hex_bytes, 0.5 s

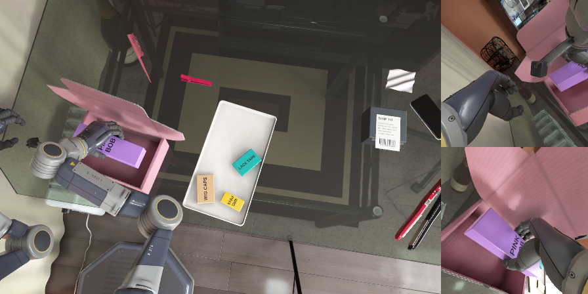R -342 1017 293, 21 98 -6, 36 -2 93, 55, tips 15 7 124, 21 77 125, 4 77 125, -12 78 122, -28 74 109. L -559 916 297, 12 94 32, -33 34 -88, 35, tips 15 -22 124, 21 -72 126, 4 -72 125, -12 -73 122, -27 -75 109. Base. Camera 1919, -1 96 27, 100 1 0

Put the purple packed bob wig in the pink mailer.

8B381AB387F780480294E800800800800800800800800800800800800800800800800800800800800800A18800800800800800800800800800800800800800800800800800800
